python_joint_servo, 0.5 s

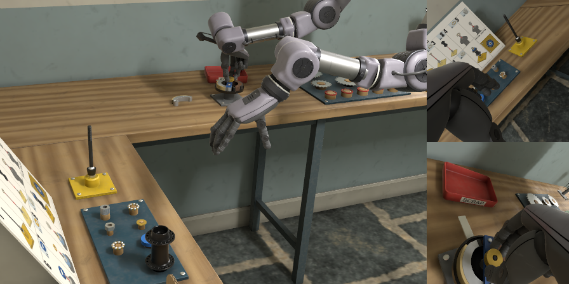R joints 31 -7 48 -33 -105 132, 497 -297 865, 0 0 -100, -62 -78 0, 21, tips 15 29 124, 22 66 125, 5 64 125, -11 40 64, -27 37 57. L joints 22 22 83 23 -68 -3, 592 425 959, 0 0 -100, -100 0 0, 96, tips 15 12 123, 26 -105 124, 5 -106 125, -16 -106 122, -40 -102 103. Torso joints 570. Base. Camera 836 1590 1524, -14 -89 -43, -99 13 5
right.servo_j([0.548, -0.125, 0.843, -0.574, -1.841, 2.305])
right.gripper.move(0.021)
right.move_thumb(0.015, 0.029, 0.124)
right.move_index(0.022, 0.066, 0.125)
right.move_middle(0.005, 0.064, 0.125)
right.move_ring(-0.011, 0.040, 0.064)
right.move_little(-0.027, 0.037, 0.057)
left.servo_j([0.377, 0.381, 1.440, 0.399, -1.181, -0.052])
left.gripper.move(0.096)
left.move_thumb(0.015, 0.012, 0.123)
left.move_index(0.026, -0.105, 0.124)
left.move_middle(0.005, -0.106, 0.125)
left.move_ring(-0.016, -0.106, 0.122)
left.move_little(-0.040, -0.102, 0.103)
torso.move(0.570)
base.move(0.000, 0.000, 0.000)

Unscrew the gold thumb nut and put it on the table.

right.servo_j([0.187, -0.155, 1.351, -0.766, -1.335, 1.301])
right.gripper.move(0.006)
right.move_thumb(0.016, 0.045, 0.119)
right.move_index(0.021, 0.056, 0.122)
right.move_middle(0.005, 0.056, 0.122)
right.move_ring(-0.011, 0.041, 0.058)
right.move_little(-0.027, 0.038, 0.053)
left.servo_j([0.379, 0.382, 1.438, 0.399, -1.180, -0.053])
